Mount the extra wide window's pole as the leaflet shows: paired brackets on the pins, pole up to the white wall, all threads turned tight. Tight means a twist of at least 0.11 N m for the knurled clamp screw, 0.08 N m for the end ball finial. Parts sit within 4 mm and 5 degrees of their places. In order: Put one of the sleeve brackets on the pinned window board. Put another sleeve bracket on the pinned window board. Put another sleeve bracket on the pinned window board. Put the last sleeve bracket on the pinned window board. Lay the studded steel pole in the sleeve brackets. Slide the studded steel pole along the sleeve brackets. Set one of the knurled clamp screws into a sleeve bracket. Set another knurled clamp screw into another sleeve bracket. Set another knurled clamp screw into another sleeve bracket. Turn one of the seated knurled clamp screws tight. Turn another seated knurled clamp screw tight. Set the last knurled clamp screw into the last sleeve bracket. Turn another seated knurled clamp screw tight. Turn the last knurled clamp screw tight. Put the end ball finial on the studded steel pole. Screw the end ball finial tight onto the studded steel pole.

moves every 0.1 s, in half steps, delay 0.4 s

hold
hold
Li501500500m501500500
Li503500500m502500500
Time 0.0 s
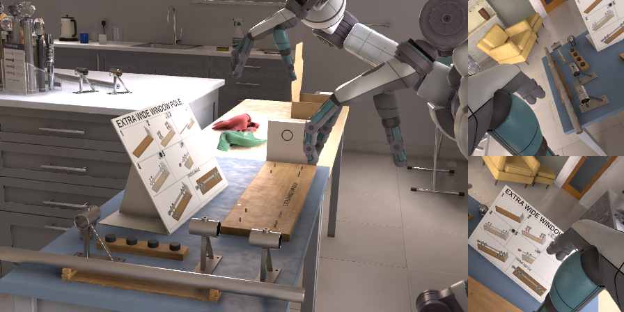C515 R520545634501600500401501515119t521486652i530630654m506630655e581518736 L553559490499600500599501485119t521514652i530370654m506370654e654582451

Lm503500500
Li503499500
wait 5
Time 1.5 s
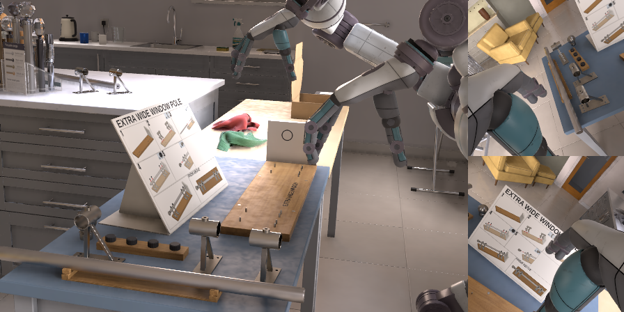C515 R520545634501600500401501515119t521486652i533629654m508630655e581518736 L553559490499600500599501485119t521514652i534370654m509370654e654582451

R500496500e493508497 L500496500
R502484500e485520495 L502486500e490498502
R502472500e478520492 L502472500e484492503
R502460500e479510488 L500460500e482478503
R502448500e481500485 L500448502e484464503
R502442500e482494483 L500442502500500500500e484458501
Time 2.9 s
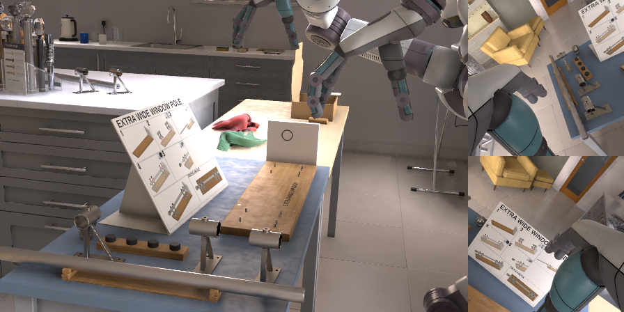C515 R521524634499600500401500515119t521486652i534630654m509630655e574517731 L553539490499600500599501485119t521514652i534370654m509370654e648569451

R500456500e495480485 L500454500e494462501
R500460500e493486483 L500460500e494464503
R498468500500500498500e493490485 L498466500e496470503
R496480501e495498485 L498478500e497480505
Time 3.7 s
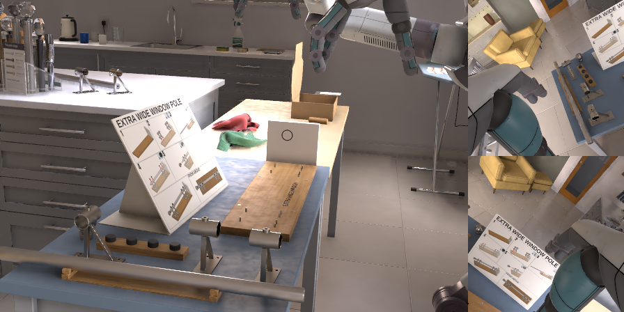C515 R521506634500600499401500515119t521486652i534630654m509630655e572509726 L553521490499600500599501485119t521514652i534370654m509370654e645552452

hold
L502498500
Le491506504
Le487512505
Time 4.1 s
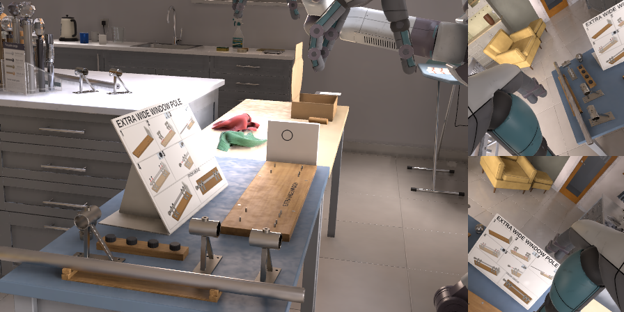C515 R520506634500600500401501515119t521486652i534630654m509630655e571511724 L553520490499600500599501485119t521514652i534370654m509370654e645552452

Le479516508
Le477516509
Le477516509
Le474518511
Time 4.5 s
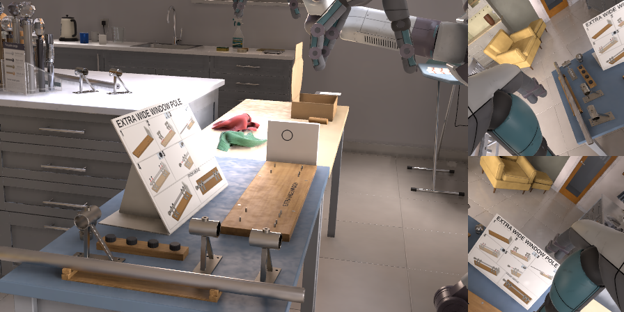C515 R520506634500600500401500515119t521486652i534630654m509630655e571511724 L553520490499600500599501485119t521514652i534370654m509370654e644552453

Le472518512
Le474518511
Le474514511
Le480510510
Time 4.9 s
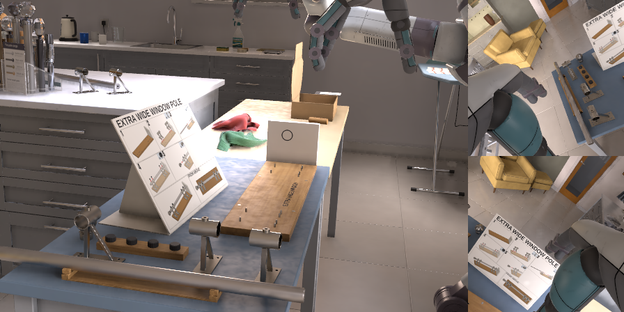C515 R520506634500600500401500515119t521486652i534630654m509630655e571511724 L553520490499600500599501485119t521514652i534370654m509370654e640556454

L500500502
hold
hold
hold
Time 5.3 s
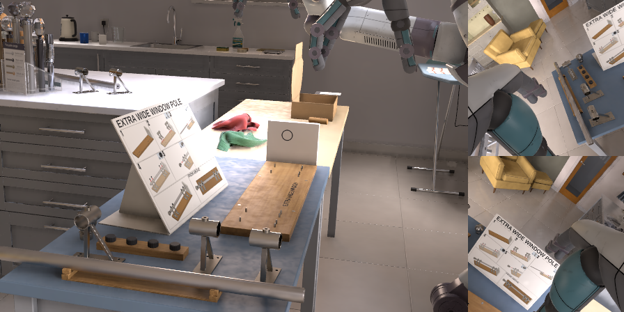C515 R520506634500600500401500515119t521486652i534630654m509630655e571511724 L553520490499600500599501486119t521514652i534370654m509370654e634560457

hold
B500502499
B499507498
B499512497
B498517496
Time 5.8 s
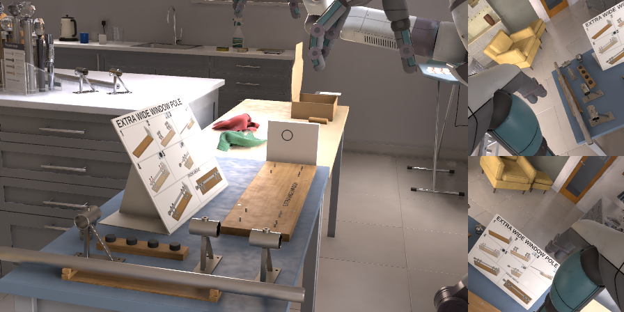C515 R520506634500600500401500515119t521486652i534630654m509630655e571510724 L553520491499600500599501486119t521514652i534370654m509370654e633561457

B498522495
B497527494
B497531493
B497534493
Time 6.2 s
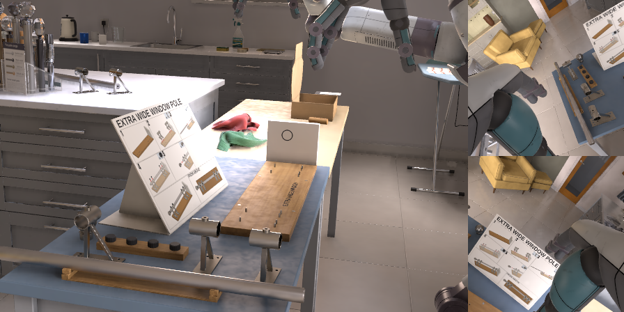C515 R520506632500600499401500516119t521486652i534630654m509630655e572510723 L552520489499600500599501485119t521514652i534370654m509370654e632561455

B497536492
B496537491
B496538491
B496539491
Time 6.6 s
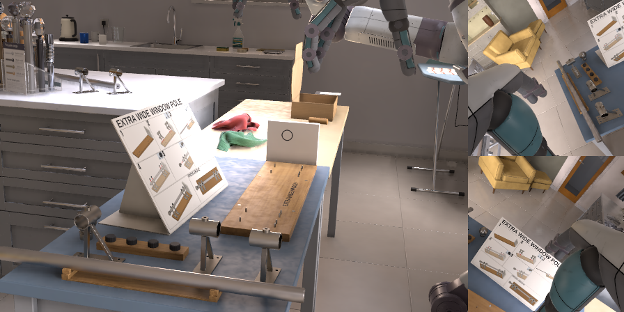C515 R520506624500600499402500517119t521486652i534630654m509630655e573510714 L549520479499600500599501483119t521514652i534370654m509370654e629561446

B496539491
B496537491
B497535492
B497532493
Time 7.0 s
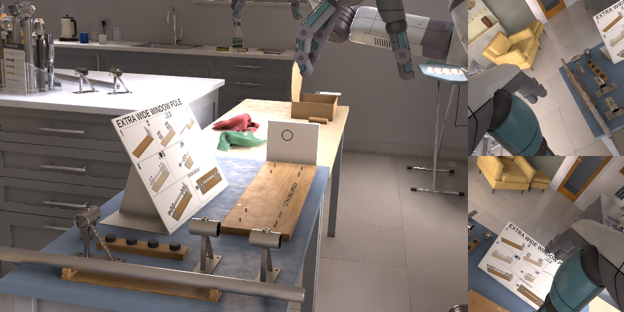C515 R519506612500600500402500520119t521486652i534630654m509630655e575510701 L545520467499600500598501481119t521514652i534370654m509370654e624561432

B497529494
B498525494
B498520495
B498515496
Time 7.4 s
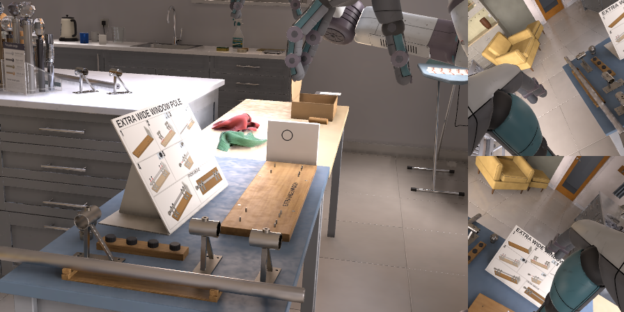C515 R518506600500600500402500522119t521486652i534630654m509630655e576510689 L541520455499600500598501478119t521514652i534370654m509370654e619561418

B499510498
hold
R501500504
hold
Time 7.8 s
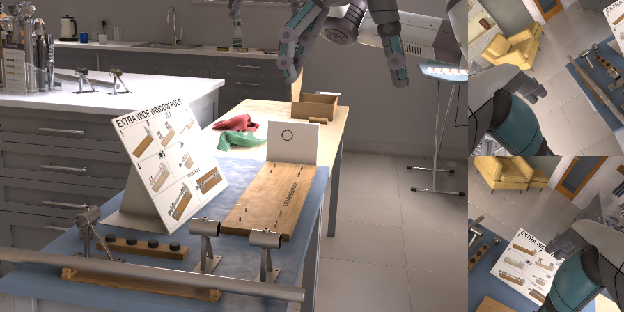C515 R517506593500600500403500524119t521486652i534630654m509630655e577510680 L537520448499600500597501477119t521514652i534370654m509370654e615561408

hold
hold
hold
hold
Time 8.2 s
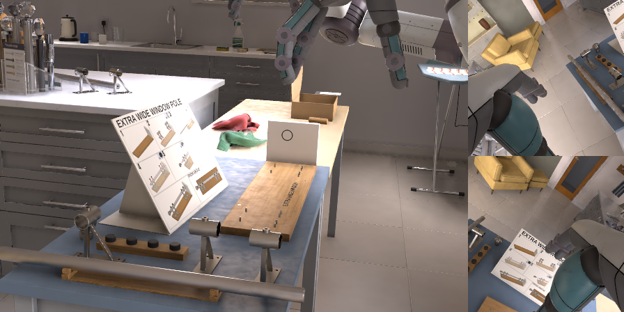C515 R517506592500600500403500524119t521486652i534630654m509630655e577510678 L537520447499600500597501477119t521514652i534370654m509370654e614561406

hold
hold
R496506489500494500500t500501500i500499500m500499500e505488505
R489514476500488500500t500504501i500495501m500496500e507476505
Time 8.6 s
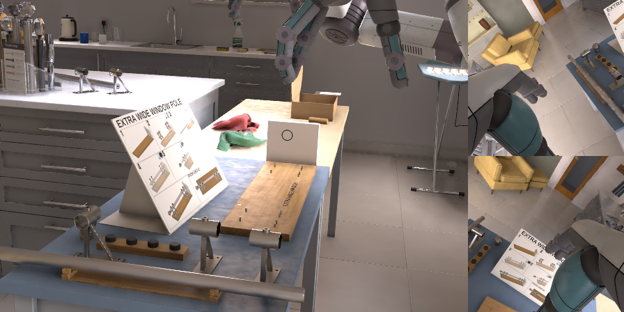C515 R517506593500600500403500524119t521486652i534630654m509630655e577510678 L537520447499600500597501477119t521514652i534370654m509370654e614561406

R479528457500480500500t500507501i500492501m500492500e509466504
R472544442500472500500t500509501i500490501m500490500e509466504
R466558431500464500500t500511500i500490500m500489500e498484492
R463570426498458500500t500511500i500490500m500489500e484526483
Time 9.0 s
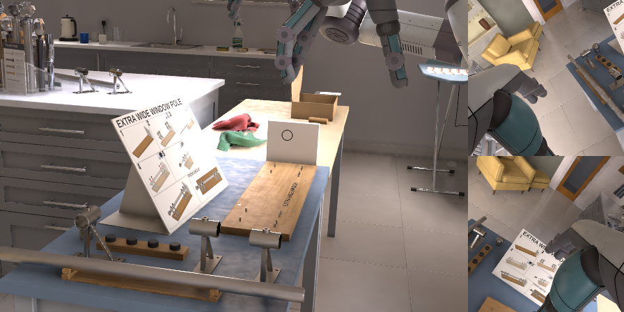C515 R517506591500600500402500521119t521487652i534629654m509630655e577510678 L537520447499600500597501477119t521514652i534370654m509370654e614561406

R462576422498456500500t500511500i500490500m500489500e474550472
R463582424498456500500t500511500i500490500m500489500e474560472
R466582429498458502500t500511500i500489500m500489500e476558470
R468582433496458503500t500512500i500489500m500489500e481560475
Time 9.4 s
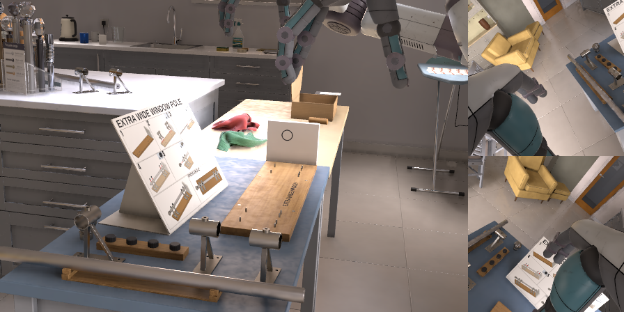C515 R512514581501600501400501504101t522497653i534618655m509620654e578504678 L537520447499600500597501477119t521514652i534370654m509370654e614561406

R469586435496458501500t500511500i500489500m500489500e480566471
R469592435498456500500t500510500i500489500m500488500e479568463
R468598433498456500500t500509500i500495500m500495500e480570461
R469596435498456502500t500502500i500495500m500495500
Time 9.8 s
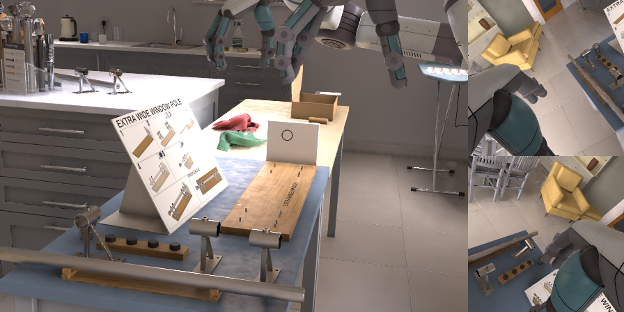C515 R504532564501600501404501471071t522512653i534604655m509604655e573514672 L537520447499600500597501477119t521514652i534370654m509370654e614560406

R472596442498456502500t500502500i500497500m500497500
R475594448498458500500t500503500i500497500
R476598452498458500500t500506499i500496499m500497499
R479604453498456500500t499500500i500499500m500499500e491560455
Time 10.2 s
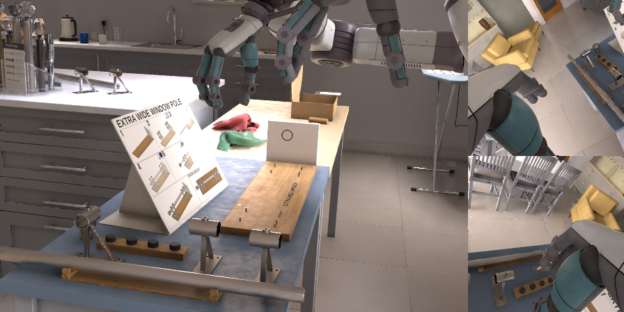C515 R498551551501600500418501443048t522524653i534593655m509593655e569526664 L537520447499600500597501477119t521514652i534370654m509370654e614560406

R479608457500456500500t500501500i500499500m500499500
R482606461500458502500i500501500m500501500
R486600468498462502500
R489588478498466500500
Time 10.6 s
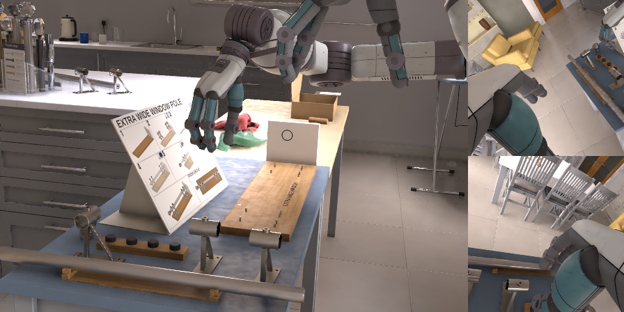C515 R493570540501600500439501421041t522527653i534588654m509589654e566540655 L537520447499600500597501477119t521514652i534370654m509370654e614560406

R493564485500474500500
R496542491500482500500
R497520494
Re500498500
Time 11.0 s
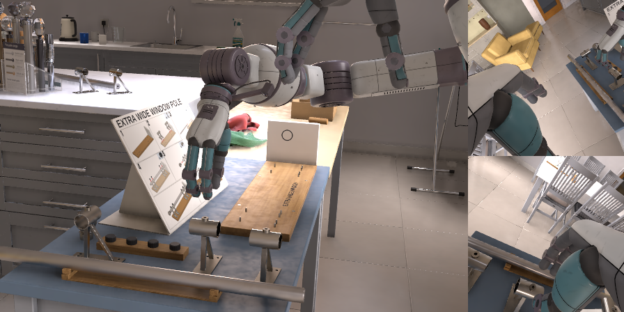C515 R490589533500600500462501408042t521527653i534589654m509589654e565552645 L537520447499600500597501477119t521514652i534370654m509370654e614560406

R500500500
hold
hold
R500506500
